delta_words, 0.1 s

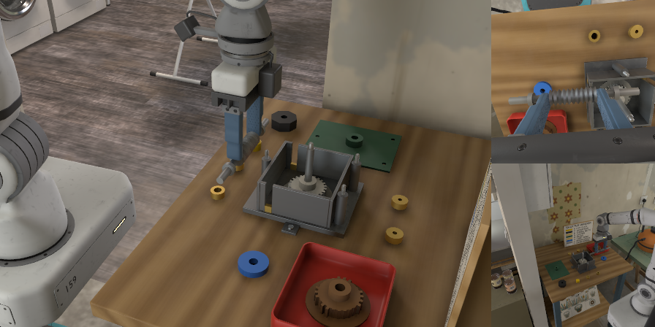R 0 395 641, -1 100 0, 38 1 92, 59. Base. Camera 1412, 0 56 83, 100 0 0

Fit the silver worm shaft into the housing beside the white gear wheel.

R right 33 up 4 away 40 tipaway 0 close 10 B500500500
